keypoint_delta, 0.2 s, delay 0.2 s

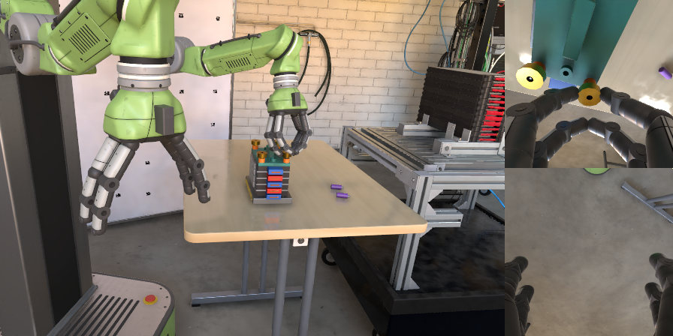R -123 214 450, 0 100 0, 74 0 68, 126, tips 18 -74 147, 18 74 147, -18 74 147, -18 -74 147. L 105 260 877, 12 96 -26, 90 0 44, 20, tips 18 18 146, 18 -18 146, -18 -7 142, -18 6 142. Base. Camera 1099, 2 33 94, 100 -5 0

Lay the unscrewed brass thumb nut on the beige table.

R501501500 L491500484504499561570499547t500490496i500516494m500504499r500496498 B500500500
